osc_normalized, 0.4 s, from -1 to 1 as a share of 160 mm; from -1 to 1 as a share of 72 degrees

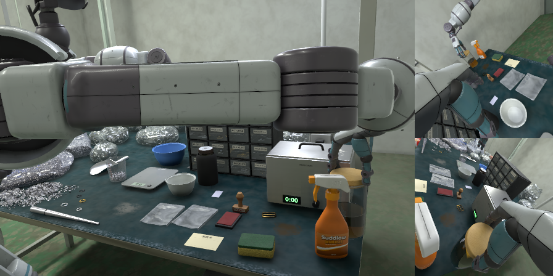R 847 -111 915, 1 0 -100, -14 99 0, 92, tips 21 5 154, 29 118 157, 6 116 155. L 496 420 1019, -1 0 -100, -43 90 0, 119, tips 21 14 152, 30 -128 154, 6 -130 154. Camera 209 -842 1293, 29 92 -27, 95 -32 -7

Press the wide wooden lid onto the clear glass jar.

[-0.001, 0.000, 0.091, 0.000, 0.000, 0.000, -0.57, -0.003, -0.113, 0.003, 0.003, 0.058, -0.009, -0.003, 0.060, 0.000, 0.000, -0.001, 0.000, 0.000, 0.000, 0.000, -1.00, 0.000, 0.000, 0.000, 0.000, 0.000, 0.000, 0.000, 0.000, 0.000]
